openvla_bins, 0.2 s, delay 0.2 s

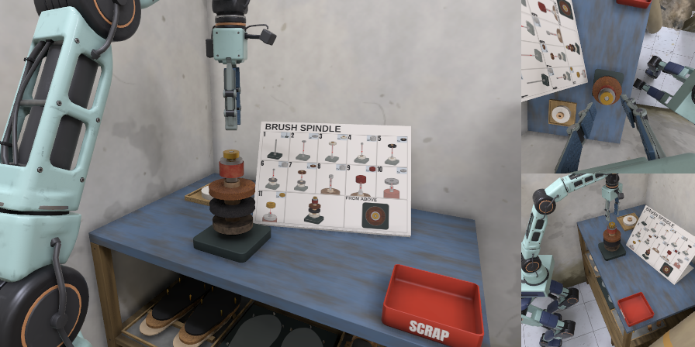R -61 -124 776, 0 95 32, -6 32 -95, 56. Base. Camera 443, 0 -95 -31

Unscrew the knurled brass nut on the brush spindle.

128 128 128 127 127 128 103 128 129 128
